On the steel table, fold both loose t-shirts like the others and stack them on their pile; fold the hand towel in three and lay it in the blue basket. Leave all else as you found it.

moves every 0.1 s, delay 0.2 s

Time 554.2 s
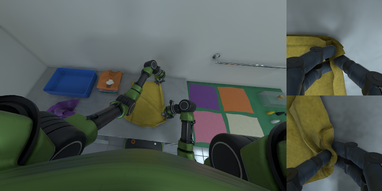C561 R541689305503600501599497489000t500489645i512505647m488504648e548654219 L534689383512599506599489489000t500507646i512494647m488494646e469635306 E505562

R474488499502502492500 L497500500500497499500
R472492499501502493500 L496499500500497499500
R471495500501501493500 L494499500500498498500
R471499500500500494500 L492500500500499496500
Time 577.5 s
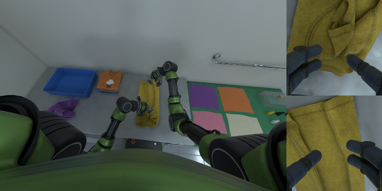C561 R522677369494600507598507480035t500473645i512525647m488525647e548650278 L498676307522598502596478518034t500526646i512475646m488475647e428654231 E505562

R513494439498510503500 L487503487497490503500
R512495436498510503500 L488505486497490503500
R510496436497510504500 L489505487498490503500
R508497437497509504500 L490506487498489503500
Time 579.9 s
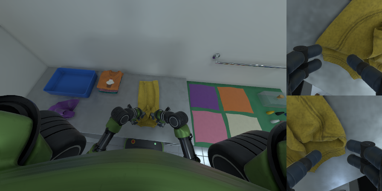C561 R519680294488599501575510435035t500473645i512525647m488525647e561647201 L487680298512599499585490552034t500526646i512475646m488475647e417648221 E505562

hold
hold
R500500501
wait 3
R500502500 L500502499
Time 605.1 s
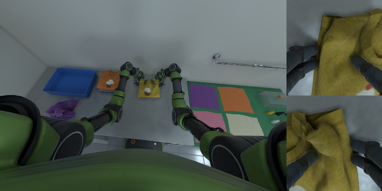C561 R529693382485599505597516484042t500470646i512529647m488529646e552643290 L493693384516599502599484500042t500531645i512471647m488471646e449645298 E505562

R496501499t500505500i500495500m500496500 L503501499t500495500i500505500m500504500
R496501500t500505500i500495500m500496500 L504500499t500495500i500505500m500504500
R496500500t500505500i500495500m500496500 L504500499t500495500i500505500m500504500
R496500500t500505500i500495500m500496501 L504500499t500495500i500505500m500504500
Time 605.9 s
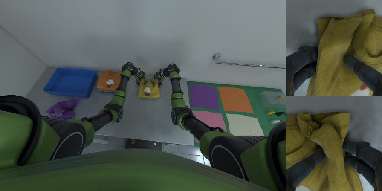C561 R527693382484599505597516484023t500479646i512518647m488520647e551643290 L495693384516599502599484500023t500521646i512482647m488480646e450645298 E505562

Rt500506500i500494500m500494500 L503501499t500494500i500506500m500504500
R497501499t500506499i500494499m500493499 L503501499t500494499i500506499m500505500
Rt500501499i500493499m500493499 Lt500494499i500507499m500505500
R499501499i500493499m500493499 Lt500499499m500505500
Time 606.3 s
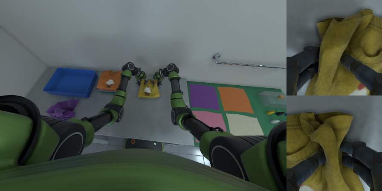C561 R525693382484599505597516484013t500484646i512514647m488515647e550643290 L497693384516599502599484501013t500516646i512488647m488484647e451645298 E505562

Rm500493499 Li500506500m500506500
Ri500493499m500493499 Li500506500m500506500
Rt500501500i500494499m500493499 Lt500499500i500507500m500506500
Ri500493499m500493499 Lt500499500i500508499m500507499
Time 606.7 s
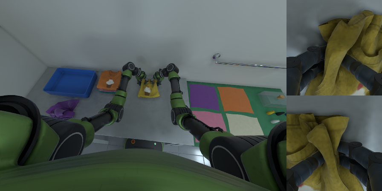C561 R525693382484599505597516484010t500483646i512509647m488510647e550643290 L497693384516599502599484501010t500517646i512492648m488489647e451645298 E505562

Ri500493499m500493499 Lm500507499
Ri500493499m500492499 Li500504498m500507499
Rt500507498i500495498m500494497 Lm500507499
Rt500515495i500490495m500488494 Lt500494498i500506497m500504498
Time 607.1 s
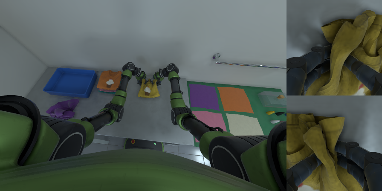C561 R525693382484599505597516484009t500481646i512506648m488507648e550643290 L497692384516599502599484501008t500519646i512495648m488493648e451645298 E505562

Rt500522491i500484492m500483491 Lt500487495i500512495m500509495
Rt500523490i500483491m500482491 Lt500480491i500517492m500514492
Lt500478490i500518491m500516492
Li500518491
Ri500484492
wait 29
L500500499
R500499499 L500499498501500500500
R500497498502500500500 L500497498502500500500
R500495497503500500500 L500495497503500500500
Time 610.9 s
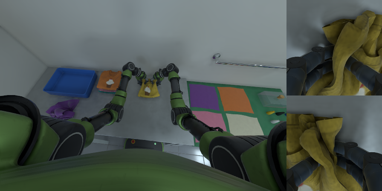C561 R525693382484599505597516484006t500482646i512505647m488506648e550643290 L497692384516599502599484501005t500518645i512496647m488495646e451645298 E505562

R501492496504499499500 L500492497504500500500
R501489495505499499500 L499489496505500500500
R500486494507499499500 L499486495507499500500
R500484494508499500500 L498484494508499500500
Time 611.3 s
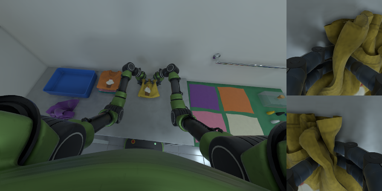C561 R525691381485599508598516485006t500482646i512505647m488506648e550645287 L497691383516598506599484500005t500518645i512496647m488495646e450646295 E505562

R499481492509499500500 L498481493509499500500
R500478491510499500500 L497479492510499499500
R499476489511500499500 L497476491511499499500
R499473488511500499500 L496473489511499499500
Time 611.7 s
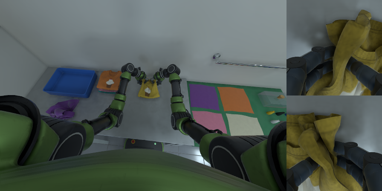C561 R525686380485598516598517487006t500482646i512505647m488506648e550647283 L496686382516598514599484500005t500518645i512496647m488495646e450648291 E505562

R497468486512500499500 L495468487512499499500
R496465483513500500500 L493464484513499499500
R493461481514500500500 L491462482514500499500
R490460479515501500500 L489460480515500499500
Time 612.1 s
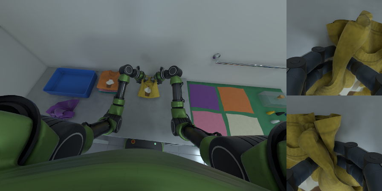C561 R524676376487594531598517490006t500482646i512505647m488506648e550651273 L494676378518594529598482498005t500518645i512496647m488496646e447652281 E505562

R488460480516501499500 L487461480515499499500
R486463481515501499500 L486463481515499499500
R483466482512501499500 L482466483512499499500
R479469484509501500500 L478469485509500499500m500514493
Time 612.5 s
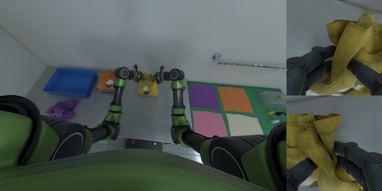C561 R521662370488587547598518492006t500482646i512505647m488506648e549654264 L491662373519587545598481496004t500518645i512496647m488496646e445655271 E505562

R472471485507500500500 L472471486506499499500
R466473485505500500500 L466473487505499499500
R461475486505500500500 L461475488505499499500
R457477487505501500500 L458477489505499500500
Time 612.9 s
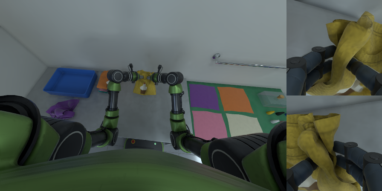C561 R515653366489582556598518493006t500482646i512505647m488506648e548655261 L484653369520582554598480494004t500518645i512496647m488496646e443656267 E505562

R456480490505501500500 L456481490504499500500
R455483493505501500500 L456484493504499500500
R456487496 L456487496
R456490498 L457490499502499500500
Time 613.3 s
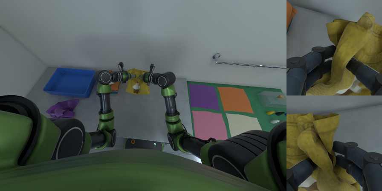C561 R499644362490578561598517493006t500482646i512505647m488506648e543655261 L468644365520578559598479495004t500518645i512496647m488496646e440656265 E505562

R456492499 L457492500
R456493500 L456493500500498500500
R455493500 L455494500
R455494500 L454494500499498500500
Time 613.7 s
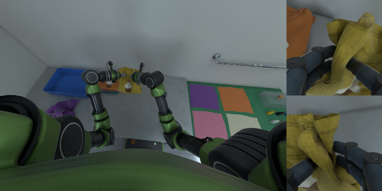C561 R485641362491577563598517493006t500482646i512505647m488506648e539653264 L455641365520577561598479495004t500518645i512496647m488496646e438656266 E505562

R454495500 L454495501
R455496500 L455496501500498500500
R456497500501499501500 L457497501
R459498500 L459498501500498500500
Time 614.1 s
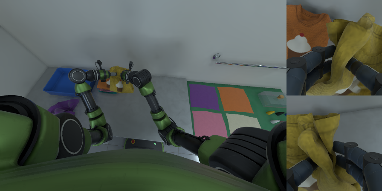C561 R468639363491577563598517493006t500482646i512505647m488506648e529650270 L437639366519577561598479497004t500518645i512496647m488496646e433655271 E505562

R463499501 L463499501500498500500
R466499502501500500500 L466500502500497500500
R469500503 L469500503
R472501503501500500500 L472501503501498500500
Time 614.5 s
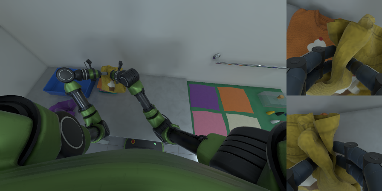C561 R454639364490577563598518494006t500482646i512505647m488506648e522647273 L423639367518577561598478499004t500518645i512496647m488496646e428654275 E505562

R475501503 L475500503501498499500
R479501502 L479501503
R482500502501500501500 L482500503500498500500
R484501501 L485501503
